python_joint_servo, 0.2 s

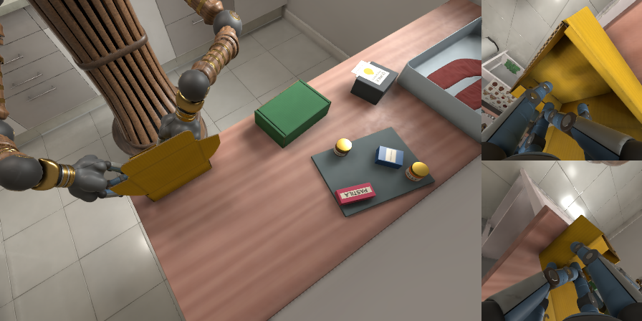R joints 44 52 -60 92 75 -98 -54, 731 -171 861, 0 51 -86, 1 86 51, 0, tips 0 26 161, 32 5 189, 1 37 191, -33 4 190. L joints 31 57 -68 91 76 -85 -40, 726 -16 852, -1 -53 -85, -1 85 -53, 0, tips 0 -29 160, 32 -5 189, -1 -37 190, -53 9 192. Torso joints 239. Base. Camera 1217 6 1575, -42 19 -89, 54 84 -8
right.servo_j([0.763, 0.913, -1.041, 1.607, 1.316, -1.713, -0.937])
right.gripper.move(0.000)
right.move_thumb(0.000, 0.026, 0.161)
right.move_index(0.032, 0.005, 0.189)
right.move_middle(0.001, 0.037, 0.191)
right.move_ring(-0.033, 0.004, 0.190)
left.servo_j([0.536, 0.990, -1.181, 1.585, 1.330, -1.483, -0.695])
left.gripper.move(0.000)
left.move_thumb(0.000, -0.029, 0.160)
left.move_index(0.032, -0.005, 0.189)
left.move_middle(-0.001, -0.037, 0.190)
left.move_ring(-0.053, 0.009, 0.192)
torso.move(0.239)
base.move(0.000, 0.000, 0.000)

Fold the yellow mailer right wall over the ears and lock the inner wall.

right.servo_j([0.765, 0.909, -1.046, 1.606, 1.307, -1.710, -0.936])
right.move_thumb(0.000, 0.027, 0.160)
right.move_middle(-0.002, 0.025, 0.188)
right.move_ring(-0.032, 0.003, 0.190)
left.servo_j([0.546, 0.995, -1.113, 1.584, 1.453, -1.483, -0.702])
left.move_thumb(0.000, -0.029, 0.159)
left.move_middle(-0.001, -0.035, 0.190)
left.move_ring(-0.037, -0.003, 0.190)
torso.move(0.240)
